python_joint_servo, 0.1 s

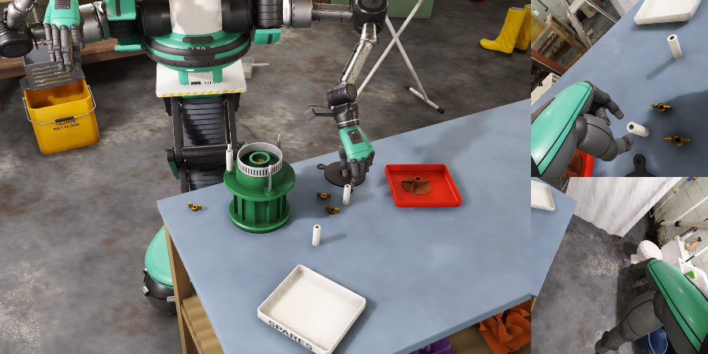R joints 80 73 -24 127 -92 110 -135, 362 -283 1241, 1 -1 -100, 100 0 1, 96, tips 15 -12 123, 21 106 124, 4 106 125, -13 107 122, -28 104 102. L joints 111 81 -124 114 49 -51 65, 487 374 907, 0 1 -100, -97 -26 0, 15, tips 15 -26 124, 15 -68 126, 7 -44 74, -10 -40 66, -21 -39 60. Torso joints 283. Base. Camera 1574 -8 1782, -78 11 -61, 13 99 1
right.servo_j([1.390, 1.275, -0.414, 2.223, -1.610, 1.922, -2.350])
right.gripper.move(0.096)
right.move_thumb(0.015, -0.012, 0.123)
right.move_index(0.021, 0.106, 0.124)
right.move_middle(0.004, 0.106, 0.125)
right.move_ring(-0.013, 0.107, 0.122)
right.move_little(-0.028, 0.104, 0.102)
left.servo_j([1.933, 1.416, -2.170, 1.993, 0.856, -0.895, 1.142])
left.gripper.move(0.015)
left.move_thumb(0.015, -0.026, 0.124)
left.move_index(0.015, -0.068, 0.126)
left.move_middle(0.007, -0.044, 0.074)
left.move_ring(-0.010, -0.040, 0.066)
left.move_little(-0.021, -0.039, 0.060)
torso.move(0.283)
base.move(0.000, 0.000, 0.000)

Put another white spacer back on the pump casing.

left.servo_j([1.916, 1.404, -2.175, 1.988, 0.836, -0.882, 1.166])
left.gripper.move(0.016)
left.move_middle(0.007, -0.044, 0.073)
